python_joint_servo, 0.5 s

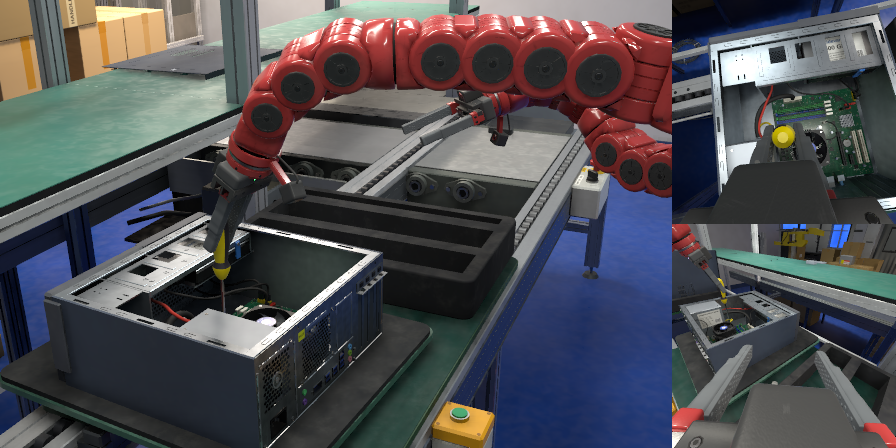R joints 30 11 -1 25 64 -30 -43, 703 -182 1127, 70 64 -32, 67 -74 -4, 80. L joints -5 34 12 -3 8 -21 -30, 832 277 1078, 45 -6 -89, -14 -99 -1, 23. Torso joints 782. Camera 238 1120 1518, 40 -83 -38, -90 -43 -1
right.servo_j([0.531, 0.189, -0.013, 0.434, 1.111, -0.527, -0.755])
right.gripper.move(0.080)
left.servo_j([-0.096, 0.594, 0.215, -0.059, 0.134, -0.368, -0.527])
left.gripper.move(0.023)
torso.move(0.782)

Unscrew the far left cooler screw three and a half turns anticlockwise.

left.servo_j([0.137, 0.550, 0.105, 0.005, 0.352, -0.441, -0.902])
left.gripper.move(0.000)
